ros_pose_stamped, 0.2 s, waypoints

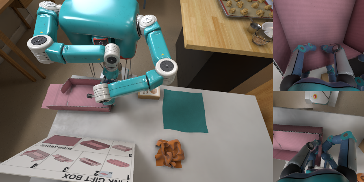R 347 100 840, 7 -14 -99, 62 78 -7, 5, tips 0 1 123, 20 0 91, 0 20 91, -20 0 91. L 430 112 786, -30 -3 -95, -59 -78 21, 19, tips 0 18 122, 17 0 122, 0 -15 121, -16 0 122. Base. Camera 726 267 1488, -47 -1 -88, -13 99 5
right_pose: {position: {x: 0.3466, y: 0.1005, z: 0.8396}, orientation: {x: 0.328, y: 0.941, z: -0.055, w: 0.058}}
right_gripper: {position: 0.0052}
right_thumb: {thumb_x: 0.0000, thumb_y: 0.0010, thumb_z: 0.1226}
right_index: {index_x: 0.0196, index_y: 0.0000, index_z: 0.0909}
right_middle: {middle_x: 0.0000, middle_y: 0.0196, middle_z: 0.0906}
right_ring: {ring_x: -0.0196, ring_y: 0.0000, ring_z: 0.0909}
left_pose: {position: {x: 0.4301, y: 0.1121, z: 0.7858}, orientation: {x: 0.932, y: -0.327, z: -0.141, w: 0.064}}
left_gripper: {position: 0.0192}
left_thumb: {thumb_x: 0.0000, thumb_y: 0.0175, thumb_z: 0.1222}
left_index: {index_x: 0.0167, index_y: 0.0000, index_z: 0.1217}
left_middle: {middle_x: 0.0000, middle_y: -0.0151, middle_z: 0.1212}
left_ring: {ring_x: -0.0156, ring_y: 0.0000, ring_z: 0.1219}
base: {forward: 0.0000, left: 0.0000, turn_left: 0.000}

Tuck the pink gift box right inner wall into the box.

right_pose: {position: {x: 0.3469, y: 0.0990, z: 0.8279}, orientation: {x: 0.328, y: 0.941, z: -0.059, w: 0.056}}
right_gripper: {position: 0.0244}
right_thumb: {thumb_x: 0.0000, thumb_y: -0.0172, thumb_z: 0.1301}
right_index: {index_x: 0.0197, index_y: 0.0000, index_z: 0.0908}
right_middle: {middle_x: 0.0000, middle_y: 0.0197, middle_z: 0.0905}
right_ring: {ring_x: -0.0197, ring_y: 0.0000, ring_z: 0.0908}
left_pose: {position: {x: 0.4316, y: 0.1127, z: 0.7850}, orientation: {x: 0.932, y: -0.327, z: -0.141, w: 0.064}}
left_gripper: {position: 0.0191}
left_thumb: {thumb_x: 0.0000, thumb_y: 0.0166, thumb_z: 0.1222}
left_index: {index_x: 0.0157, index_y: 0.0000, index_z: 0.1217}
left_middle: {middle_x: 0.0000, middle_y: -0.0160, middle_z: 0.1217}
left_ring: {ring_x: -0.0158, ring_y: 0.0000, ring_z: 0.1219}
base: {forward: 0.0002, left: 0.0000, turn_left: 0.000}
